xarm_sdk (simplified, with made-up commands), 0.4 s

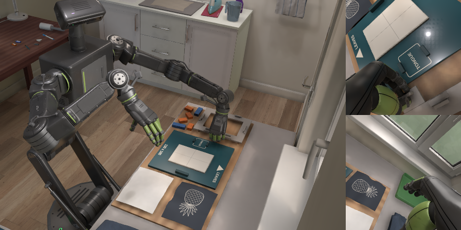R 485 -207 373, 0 0 -100, 100 0 0, 96, tips 15 -12 123, 21 106 124, 4 106 125, -13 107 122, -28 104 102. L 569 309 45, -3 38 -93, -7 92 38, 5, tips 15 -38 124, 21 -59 125, 4 -56 125, -12 -52 122, -28 -54 109. Base. Camera 1011 -1075 1181, -36 73 -58, 88 47 5
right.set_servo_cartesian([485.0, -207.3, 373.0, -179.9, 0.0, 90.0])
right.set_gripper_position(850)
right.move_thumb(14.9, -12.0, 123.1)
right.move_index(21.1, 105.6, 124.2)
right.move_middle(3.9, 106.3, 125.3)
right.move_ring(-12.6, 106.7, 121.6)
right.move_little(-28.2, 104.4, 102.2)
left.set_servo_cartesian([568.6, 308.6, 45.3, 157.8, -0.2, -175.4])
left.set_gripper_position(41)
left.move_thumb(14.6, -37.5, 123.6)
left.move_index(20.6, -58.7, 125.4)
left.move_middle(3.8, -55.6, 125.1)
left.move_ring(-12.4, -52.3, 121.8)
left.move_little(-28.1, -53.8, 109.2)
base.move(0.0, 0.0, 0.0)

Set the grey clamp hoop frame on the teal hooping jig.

right.set_servo_cartesian([485.1, -207.2, 373.0, -179.9, 0.0, 90.0])
left.set_servo_cartesian([568.9, 309.6, 70.7, 155.4, -0.2, -175.5])
left.set_gripper_position(0)
left.move_thumb(17.2, -59.0, 114.8)
left.move_index(20.0, -45.4, 120.5)
left.move_middle(4.7, -48.7, 122.1)
left.move_ring(-12.4, -52.2, 121.8)
left.move_little(-28.0, -53.7, 109.2)
base.move(-0.2, -0.1, 0.0)
